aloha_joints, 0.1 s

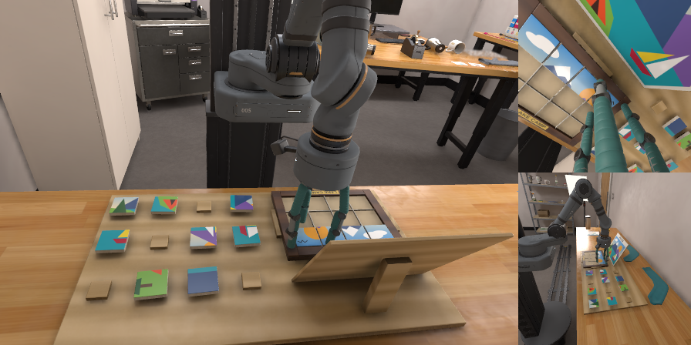R joints -26 27 28 124 -8 32 -99, 508 66 46, 1 0 -100, 100 0 1, 72. Torso joints 736. Base. Camera 931 -130 483, -81 16 -56, 14 99 8
[-0.453, 0.464, 0.484, 2.168, -0.141, 0.562, -1.725, 0.56, 0.736, 0.000, 0.000, 0.000]

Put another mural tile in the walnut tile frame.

[-0.436, 0.460, 0.442, 2.173, -0.152, 0.605, -1.750, 0.56, 0.736, 0.000, 0.000, 0.000]
